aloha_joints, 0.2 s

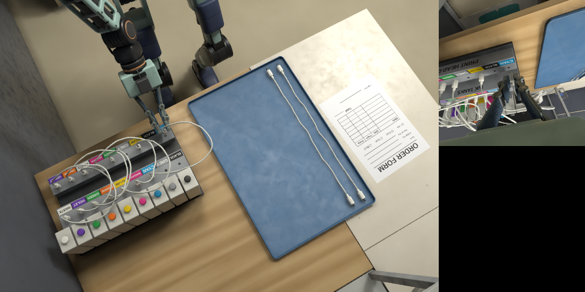R joints 70 54 26 135 -25 -35 -34, 440 -208 97, 68 -1 -73, 0 100 -2, 12. Torso joints 391. Base. Camera 827 -225 1160, -23 12 -96, 45 89 0
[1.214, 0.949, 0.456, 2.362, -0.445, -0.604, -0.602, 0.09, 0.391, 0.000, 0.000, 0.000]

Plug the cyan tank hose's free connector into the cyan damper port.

[1.235, 0.980, 0.460, 2.355, -0.481, -0.643, -0.605, 0.00, 0.391, 0.000, 0.000, 0.000]
